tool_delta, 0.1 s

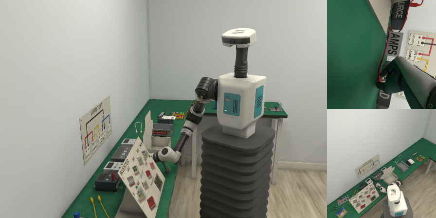R -153 909 1729, -41 57 72, -89 -5 -46, 1, tips 13 35 125, 15 59 127, 6 43 74, -10 40 66, -22 40 59. Base. Camera 920, 0 30 96, 100 1 0

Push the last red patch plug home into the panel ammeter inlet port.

R501499502500501500499t502507497i502489496m500500498r500501498l501500499 B500500500
